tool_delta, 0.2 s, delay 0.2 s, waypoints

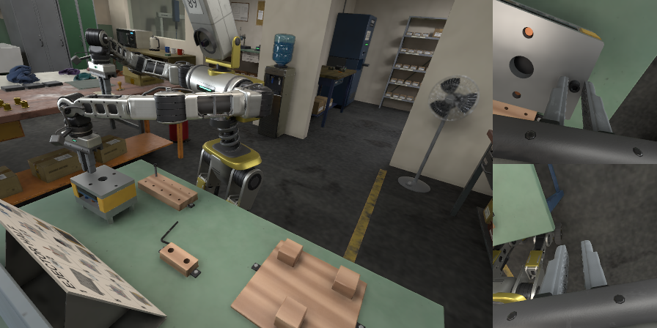R -550 299 1066, 0 100 0, -82 0 57, 17. L -476 453 732, 0 100 0, -92 0 40, 18. Base. Camera 590, 4 47 88, 100 -9 0

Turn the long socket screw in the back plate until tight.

R500500500500500500500 L500500500500500395500 B500500500
